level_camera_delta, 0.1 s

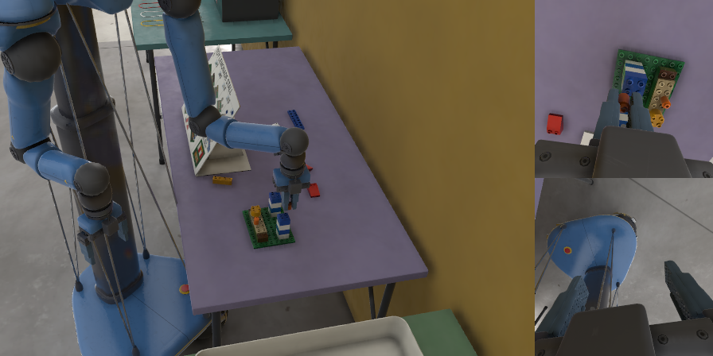R -360 1041 939, 0 100 0, -62 0 -79, 94. L 107 1078 1155, 1 100 0, -97 1 -24, 14. Base. Camera 1969, 3 65 76, 100 -4 0

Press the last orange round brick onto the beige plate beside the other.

R500500500 L457514494500500501486 B500500500
